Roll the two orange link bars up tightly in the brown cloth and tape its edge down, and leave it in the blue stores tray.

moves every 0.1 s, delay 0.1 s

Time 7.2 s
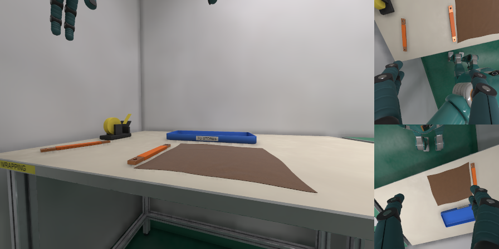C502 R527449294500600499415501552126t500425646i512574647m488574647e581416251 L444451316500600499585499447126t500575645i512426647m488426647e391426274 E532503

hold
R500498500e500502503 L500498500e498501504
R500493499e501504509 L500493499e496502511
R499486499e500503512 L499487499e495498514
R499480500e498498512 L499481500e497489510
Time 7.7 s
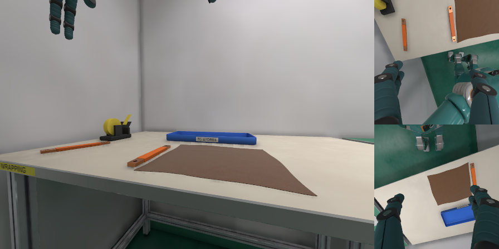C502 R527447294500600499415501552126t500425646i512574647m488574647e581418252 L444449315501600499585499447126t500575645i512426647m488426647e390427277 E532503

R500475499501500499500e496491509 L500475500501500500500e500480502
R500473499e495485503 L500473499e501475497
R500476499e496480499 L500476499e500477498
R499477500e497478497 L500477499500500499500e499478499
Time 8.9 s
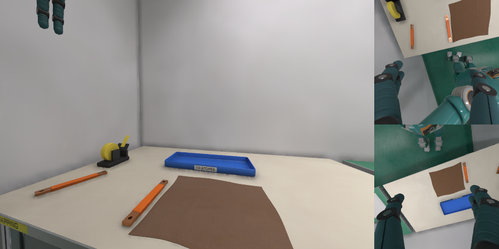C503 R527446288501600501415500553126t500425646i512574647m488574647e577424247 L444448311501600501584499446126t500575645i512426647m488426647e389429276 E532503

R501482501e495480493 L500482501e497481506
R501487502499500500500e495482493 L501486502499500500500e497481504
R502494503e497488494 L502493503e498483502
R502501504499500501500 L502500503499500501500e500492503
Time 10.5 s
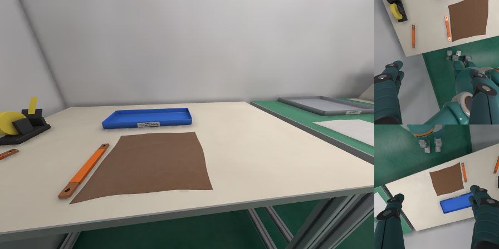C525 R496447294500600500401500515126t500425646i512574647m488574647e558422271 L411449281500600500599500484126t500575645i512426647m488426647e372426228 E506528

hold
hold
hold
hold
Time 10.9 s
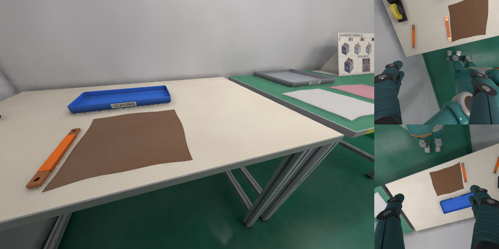C535 R487440294500600500400500500126t500425646i512574647m488574647e552415280 L405442269500600500600500499126t500575645i512426647m488426647e374419210 E500534

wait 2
L500500500
L498503503500499499500
L495508507500497498500
L491514512501496497500
L489520517501495495500
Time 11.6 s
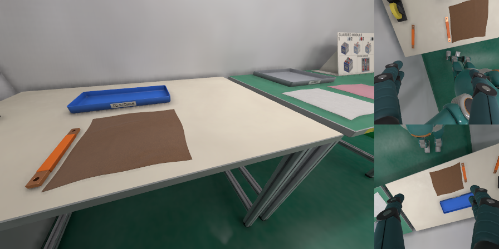C535 R487440294500600500400500500126t500425646i512574647m488574647e551415280 L403445272503600500600497503126t500575645i512426647m488426647e372422212 E500534

L488527523501494494500e487522513
L489534528501493494500e487526516
L492541532501492495500e487530522
L497547536500493495500e487536528
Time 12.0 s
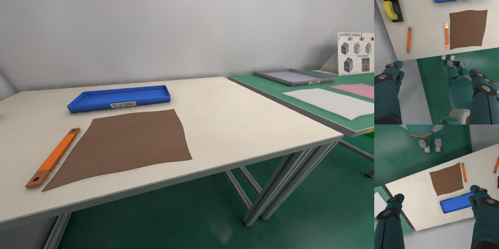C535 R487440294500600500400500500126t500425646i512574647m488574647e552415280 L399457281511599502599489511126t500575645i512426647m488426647e368430217 E500534

L504551539499494495500e491536532
L512557541499495496500e495538536
L522559542499497497500e500538541
L530557540499499499500e506537543
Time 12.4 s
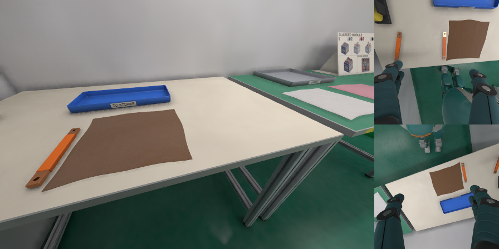C535 R487440294500600500400500500126t500425646i512574647m488574647e552415280 L402480298518598501596482520126t500575645i512426647m488426647e364446231 E500534

L538559535498501501500e512535546
R500498500500500500500 L543555530499502503500e517527543
L547554524499504505500e521525543
L549546520500505506500e524520541
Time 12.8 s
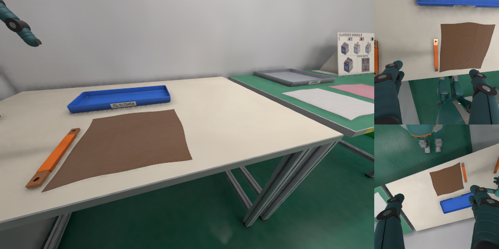C535 R487440294501600499400501500126t500425646i512574647m488574647e551415280 L421507313514599497598486517126t500575645i512426647m488426647e371463255 E500534

L549542515501506506500e526517538
L545535512502507506500e526512533
L540529508502507506500e525508528
L534523505503506505500e523506522
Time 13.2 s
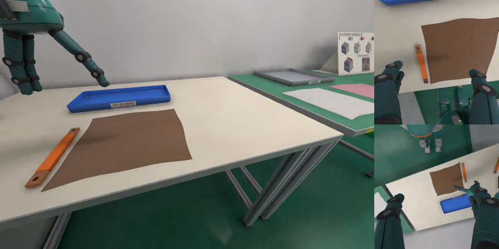C535 R487439294501600499400501500126t500425646i512574647m488574647e551415280 L438521318506600497599494509126t500575645i512426647m488426647e380468267 E500534

L527517503503505504500e518504517
L520513501502504503500e513503512
L512509500e508503507
L505501501501501500500
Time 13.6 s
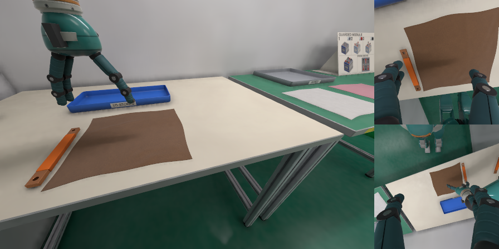C535 R487440294501600499400501500126t500425646i512574647m488574647e551415280 L449529319500600499600500502126t500575645i512426647m488426647e388470275 E500534

hold
R500501500 L500501499500500500500
L500500500
hold
B500499508
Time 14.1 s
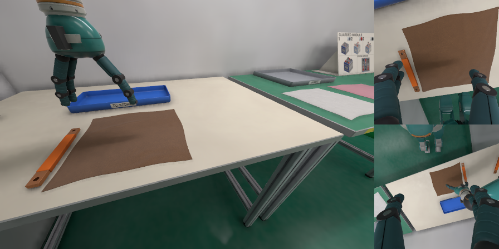C535 R487440294500600499400500500126t500425646i512574647m488574647e551415280 L449529319500600500600500501126t500575645i512426647m488426647e389471276 E500534

B500497523
B501495541
B501494554
B501493561
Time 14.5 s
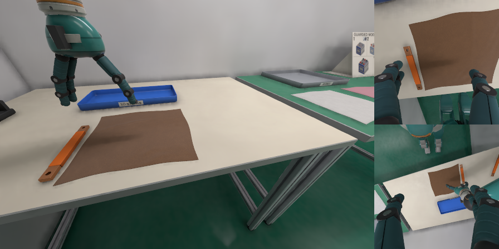C535 R485440294500600499400500498126t500425646i512574647m488574647e550415281 L448529318500600500600500503126t500575645i512426647m488426647e388471273 E500534

B501493560
B501494551
B500496536
B500498517
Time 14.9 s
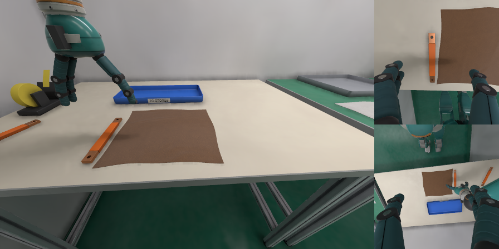C534 R484441294501600499400501497126t500425646i512574647m488574647e548416282 L446530317500600500600500505126t500575645i512426647m488426647e386472271 E500534

hold
hold
hold
hold
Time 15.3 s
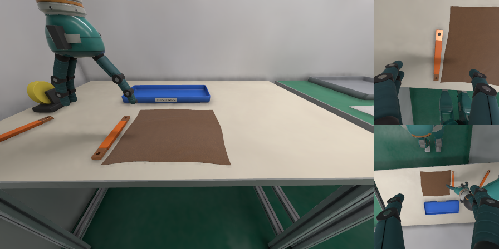C534 R487441294501600499400501500126t500425646i512574647m488574647e551416280 L449530319500600500600500501126t500575645i512426647m488426647e389472276 E500534

hold
R508515501t500506500i500494500m500494500e516500501 L500502500t500493500i500507500m500507500
R517530502t500512500i500488500m500488500e529500502 L500505500t500488500i500512500m500512500
R522537502t500511500i500489500m500489500e535501501 L501507500t500489500i500512500m500512500
